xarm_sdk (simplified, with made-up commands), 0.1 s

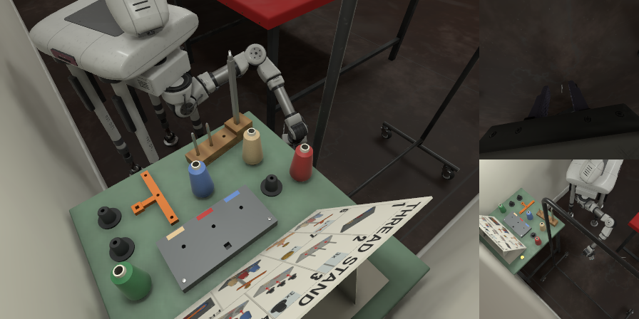R 631 278 284, -24 35 -91, -83 -56 1, 36. Base. Camera 974 -615 1379, -37 49 -79, 84 53 -7
arm.set_servo_cartesian([630.8, 277.9, 284.3, 179.5, 25.1, -56.0])
arm.set_gripper_position(278)
base.move(0.0, 0.0, 0.0)

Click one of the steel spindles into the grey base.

arm.set_servo_cartesian([630.8, 278.0, 266.2, 179.5, 25.1, -56.0])
base.move(0.0, 0.1, 0.0)
